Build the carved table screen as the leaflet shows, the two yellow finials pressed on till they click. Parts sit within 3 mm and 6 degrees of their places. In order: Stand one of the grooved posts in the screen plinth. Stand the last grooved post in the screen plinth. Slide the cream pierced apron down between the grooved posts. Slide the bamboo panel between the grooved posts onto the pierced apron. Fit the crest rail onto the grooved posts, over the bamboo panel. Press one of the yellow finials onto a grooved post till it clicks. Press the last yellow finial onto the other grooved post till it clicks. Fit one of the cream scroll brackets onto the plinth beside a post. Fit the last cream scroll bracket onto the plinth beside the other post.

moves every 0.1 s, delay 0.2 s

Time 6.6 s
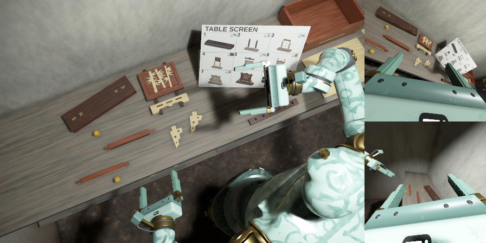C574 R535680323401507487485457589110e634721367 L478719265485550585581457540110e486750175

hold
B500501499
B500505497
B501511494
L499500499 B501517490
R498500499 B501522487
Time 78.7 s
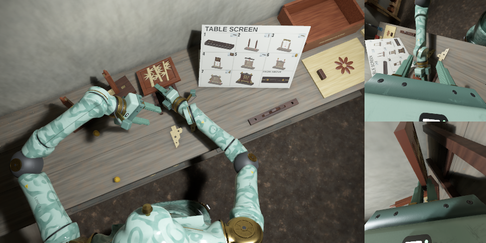C574 R469787371430528566520596481010e557765283 L471733322572569502439565454060e379714276

hold
hold
R501499500501500500500
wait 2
R500498499
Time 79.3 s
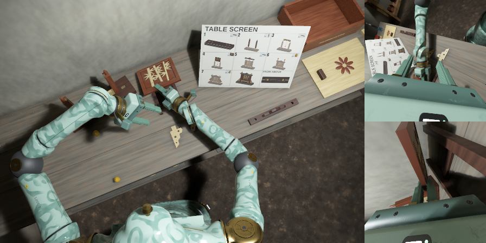C574 R469787371430528566520596481009e557765283 L471733322572569502439565454060e379714276

hold
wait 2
R501494498 L500495497509502501500
R503488497 L500491495518504502500
R504483495 L501487493525506502500
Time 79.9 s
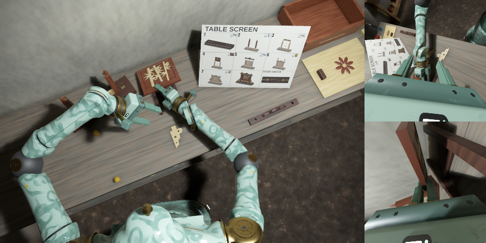C574 R469786371430528566520596481009e558765282 L471733322572570503439565456060e378714276

R504480495 L501485493529507503500
R504480495 L501483493531508503500
R505478495 L501482492532508503500
R506477493499498500500e514489504 L502482491531508503500
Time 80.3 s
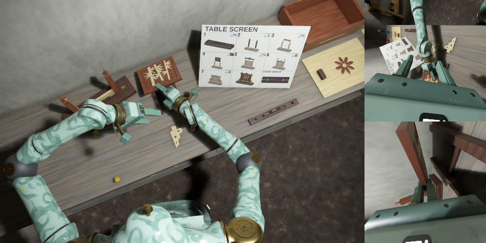C574 R471779370430528566520596481009e561765282 L471727319570568524432573490060e373713273

R507474491497496501500e519481507 L502482492531508503500
R509471487495494501500e523474508 L502482492532508503500
R510469484493491501500e526469509 L502482491532508503496
R511467482491490501500 L501484494532508503500
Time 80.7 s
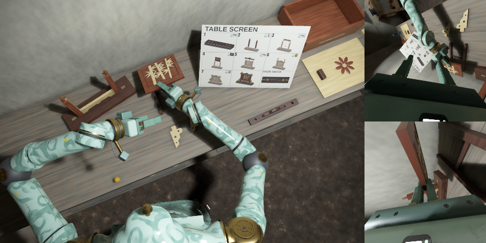C574 R474769366427530562520595478009e569757284 L472719316570555546430563533060e369715269

R512466482490489501500 L501489500532507503494
R512464482490489501500 L500496508532507503500
R512465482490489501500 L499504516531508503495
R512465482490489501500 L497511523531508502500
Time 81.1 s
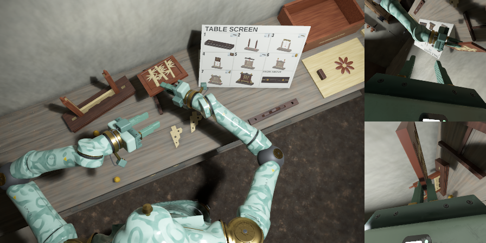C574 R479754358419537545523592468009e578744287 L472714315574533559432533566050e367723267

R513464482490489501500 L496515527532507502495
R513464481490489502500 L497517527532507503500
R513462481490489502500 L497517527532508503500
R513463481491488502500 L497517526532508503500
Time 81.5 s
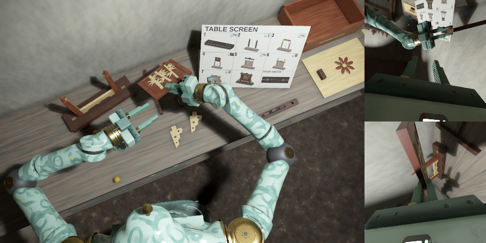C574 R484739350412541525529586458009e582736287 L471719326580508560441494580040e366737262

R513464481491489502500 L497517526532507503500
R513464482490489501500 L497517524532507503500
R513465483490490501500 L497516522530507502500
R510471485492492501500 L498513518525506502500
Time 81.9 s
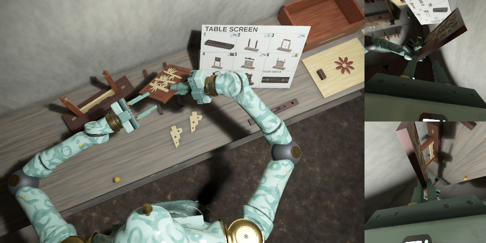C574 R490724341409542503535580451009e583727289 L469727338586486548451451573040e369735266

R507478489494494501500 L499510513518505502500
R504486493497496501500 L499505507510503501500
R502493497499498501500 L499502502504501500500
hold
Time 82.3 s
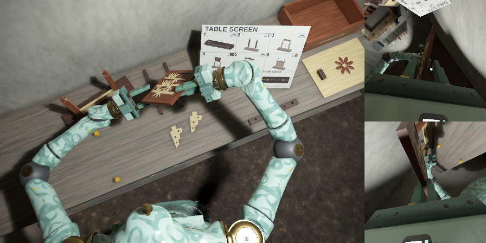C574 R494713336409540488540574446009e582722290 L468733345591476534460427556040e375737271

hold
R500499499 L500499499500500500500
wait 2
L506498506500499499500
L511498512501499498500
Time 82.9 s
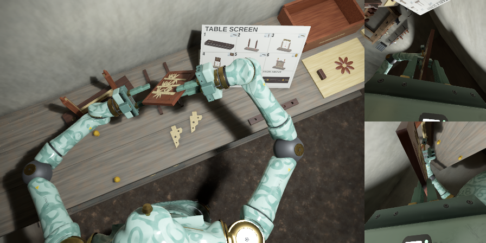C574 R494712335409540487540574446009e582722290 L468734346591475533460426554040e376738271

L516497513
L518495511
L517494508
L514495505
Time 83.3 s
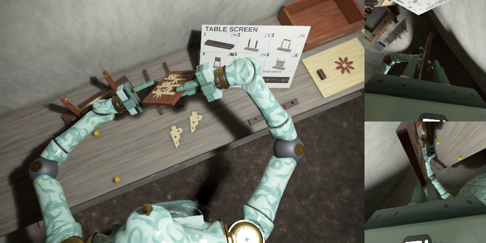C574 R494712336409540487540574446009e582722290 L474733351590473533458426553040e383738276

L509496503
L505498501
hold
L501499499
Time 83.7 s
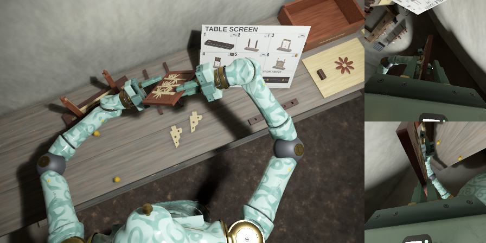C574 R494712335409540487540574446009e582722290 L479731353590473533458426553040e387738278

L500499499500500500460
L500499499
hold
hold
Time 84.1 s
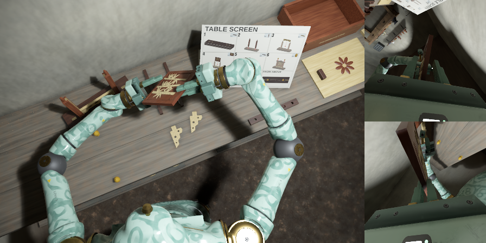C574 R494712335409540487540574446009e582722290 L479731353590473533458426553020e387738278

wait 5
L500499499500500500500
hold
hold
R500500499500500500520
hold
hold
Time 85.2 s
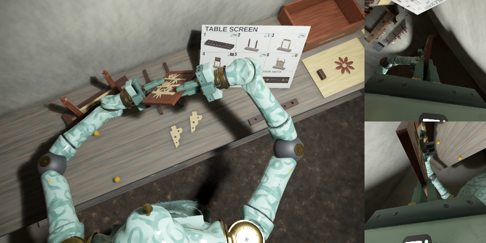C574 R494712335409540487540574446009e582722290 L479731353590473534458427553010e387738278

R500499499
R502498500
R505497500
R512494501
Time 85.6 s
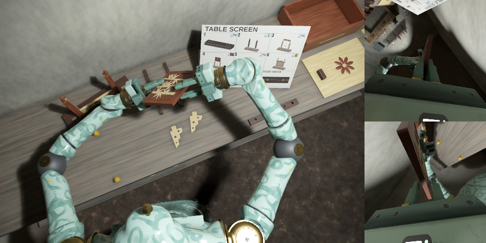C574 R495712335409540487540574446029e582722290 L479731353590473533458426553010e387738278

R520491502 L499498499501500500500
R522490502 L495494499504501503500
R518491502 L489488499508503508500
R512494501 L481482500513505513500
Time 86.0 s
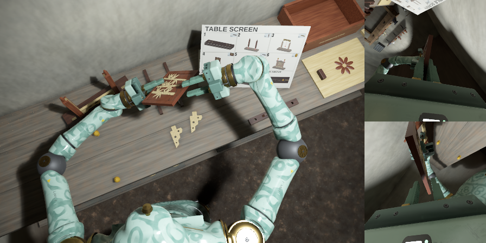C574 R502709336409540487540574446029e585720288 L478730353591474532460424551010e386737278

R506497500 L474476500519507517500
L470475500522508520500
L468480501523508521500
L467486501523508521500
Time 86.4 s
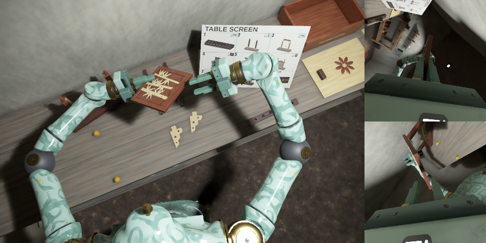C574 R506707337409540487540574446029e586719288 L467720353598492518486406531010e382720279

L466491502524508522500
L466494503524508521500
L465495503524508521500
L465495503523508522500
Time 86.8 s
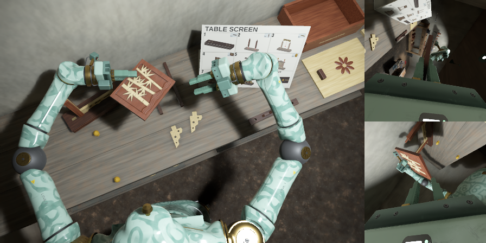C574 R506707337409540487540574446029e586719288 L452716353597521508521402494010e384707279

L465494503523509522500
L465494504524509521500
L464494505524508521500
L464494504523508521500
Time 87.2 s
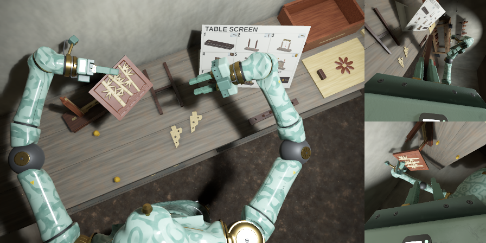C574 R506707337409540487540574446029e586719288 L437714355586550510549424458010e387697278

L463494504524509522500
L464493505524509522500
L464493506523509521500
L468493505520508518500
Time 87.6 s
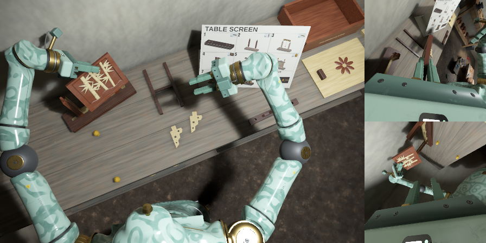C574 R506707337409540487540574446029e586719288 L420711357567571522561464430010e385689275

L474493504516506515500e490488486
L483494502511504510500
L492497500506502505500
L497499500
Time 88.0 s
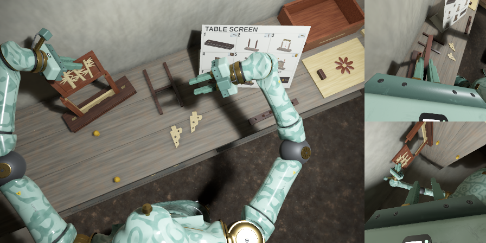C574 R505707337409540487540574446029e586719288 L409709359552578535559497419010e381684270

hold
hold
hold
hold
R500499499
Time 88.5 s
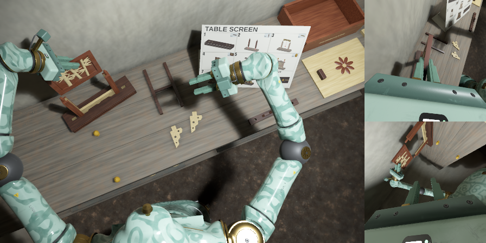C574 R505707337409540487540574446029e586719288 L408709359551578537558500419010e381684269

R500499498 L501500499
hold
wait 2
L500505497500499500500
L499512496500498499500
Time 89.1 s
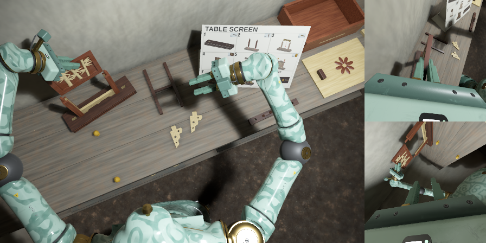C574 R505707337409540487540574446029e586719288 L408709359551578537559500419010e380685269

R500499499 L498516496
L499517497
L501514499
L501511499
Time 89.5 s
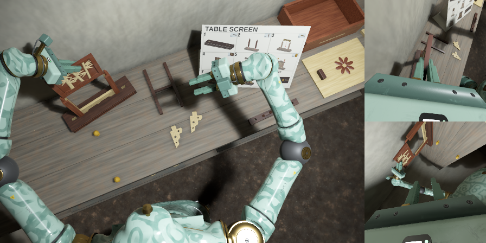C574 R505707337409540487540574446029e586719288 L408715358551577538560499420010e375687267

L500508499
L500505499
L500502499
hold
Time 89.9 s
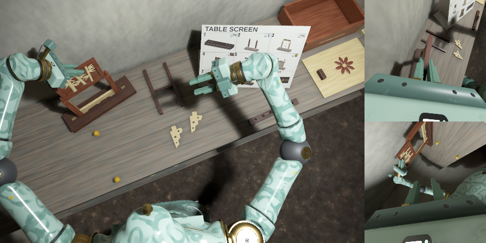C574 R506707337409540487540574446029e586719288 L408720358551577537560499420010e374689267

hold
L500507499
L500517499
L500523499
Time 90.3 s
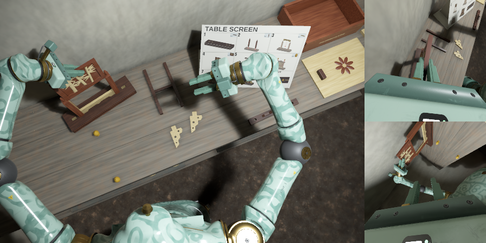C574 R506707337409540487540574446029e586719288 L408721358551577538560499420010e374690267

L500526498
L501526498
L501526498
L500527499
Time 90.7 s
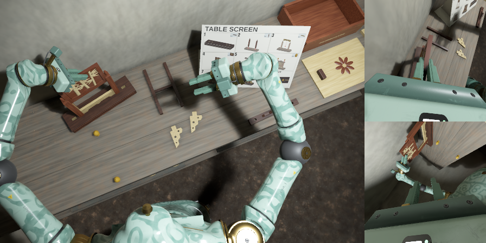C574 R505707337409540487540574446029e586719288 L408732358551577538560499420010e371695266

L500527499
L501527498e498510502
L501525498e498510501
L501521498e499508501
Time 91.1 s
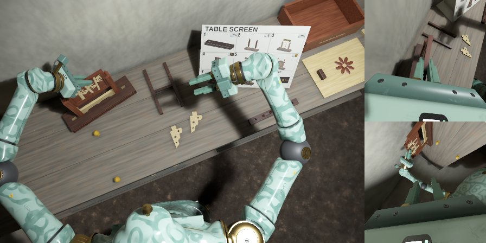C574 R505707337409540487540574446029e586718287 L408745358551577538560500420010e369701267

L501516498499501499500
L501510499
L501506498
L501502498
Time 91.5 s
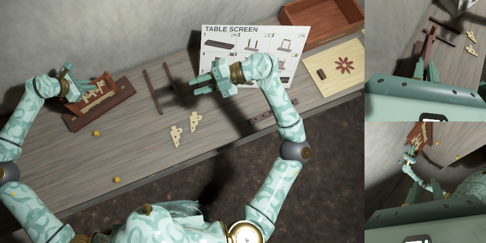C574 R505707337409540487540574446029e586719288 L408754358551577538560500420010e368704267

hold
hold
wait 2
L501499499499500500524
hold
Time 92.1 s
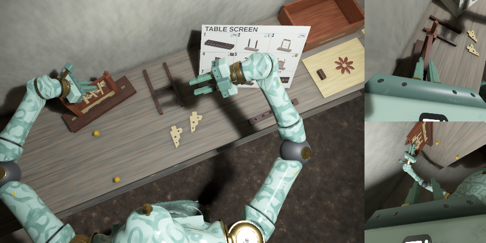C574 R506707337409540487540574446029e586719288 L408755358551577538560500420010e368704267

L500499499
hold
L499498499
L496491497
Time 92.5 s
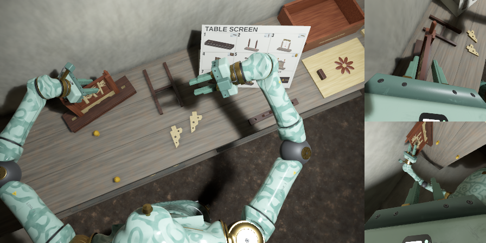C574 R506707337409540487540574446029e586719288 L408755358551578538560500420034e369704267

L492483494
L489477491
L487474490
L488476491
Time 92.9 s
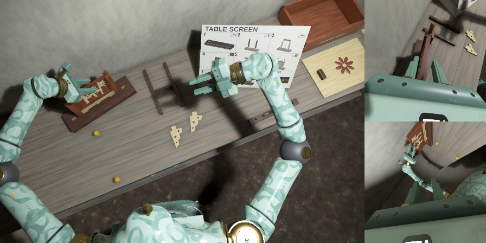C574 R506707337409540487540574446029e586719288 L406750357551578538560499420034e367701265

L491481493
L495489496
hold
hold
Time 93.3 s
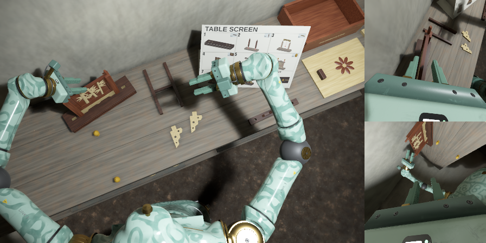C574 R506707337409540487540574446029e586719288 L401740353551577538560499420034e365698261

hold
L514497497501501503500
L528496493501502506500
L538501490501503508500
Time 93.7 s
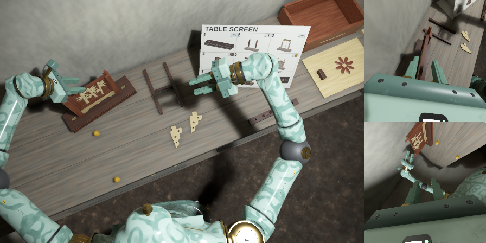C574 R505707337409540487540574446029e586719288 L403740353550578538560501420034e365697261

L543508489501503509505
L541519490501500509500e515486509
L540530491501498507503
L538536494501495504500
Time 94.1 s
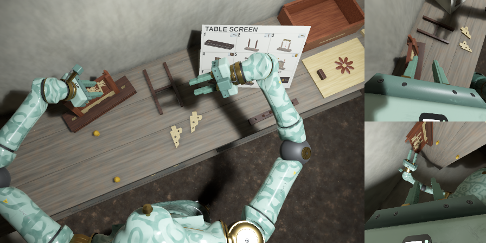C574 R506707337409540487540574446029e586719288 L421744349540584537557509418039e370691264

L536540497502492501500
L535541499504489497500
L536541499504488493500e516513518
L538538498504487489500e513525517
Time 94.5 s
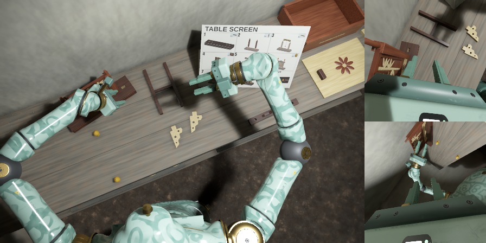C574 R506707337409540487540574446029e586719288 L438762348533583544566513426040e378692271

L539534497504487487500
L535526496504489486500
L528518495503492487500
L515509497502495492500
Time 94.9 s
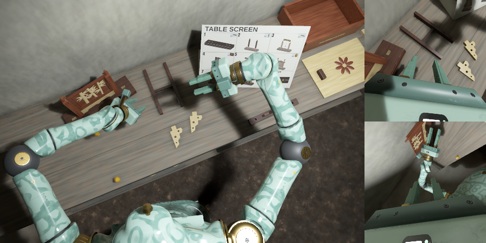C574 R506707337409540487540574446029e586719288 L455777347538575555579504439040e383705278

L504503500
hold
hold
hold
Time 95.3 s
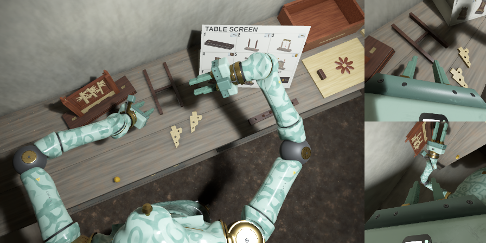C574 R506707337409540487540574446029e586719288 L459780347540571558582500443040e383711279

hold
L499499500
L499499500
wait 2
B501498497
B502490487
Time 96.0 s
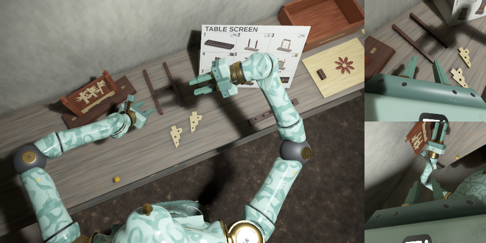C574 R506707337409540487540574446029e586719288 L458780347540571558582500443040e383711279

B504480472
B507470458
B509462448
L501500500 B509455439
